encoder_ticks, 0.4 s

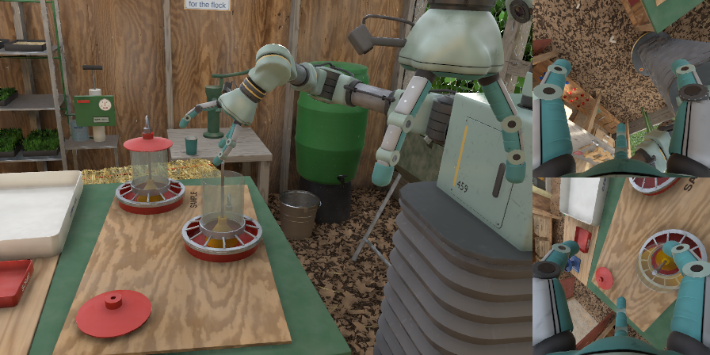R joints 94 59 -77 110 -147 102 26, 586 -347 293, 61 -9 -79, -78 12 -62, 127, tips 0 -72 147, 62 35 147, -61 36 147. L joints 139 48 -97 101 -108 145 -89, 369 261 468, 0 0 -100, 0 -100 0, 142, tips 0 82 147, 71 -41 147, -71 -41 147. Torso joints 409. Base. Camera 618 672 616, -16 -91 -37, -99 15 5
3118,2724,1176,3302,378,3214,2342,127,0,-72,147,62,35,147,-61,36,147,3634,2591,945,3201,816,3703,1040,142,0,82,147,71,-41,147,-71,-41,147,409,0,0,2048

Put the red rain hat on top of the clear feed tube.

3067,2552,1170,3182,325,3146,2381,99,0,-62,147,48,27,147,-46,27,147,3635,2591,946,3201,816,3703,1040,142,0,82,147,71,-41,147,-71,-41,147,409,0,0,2048
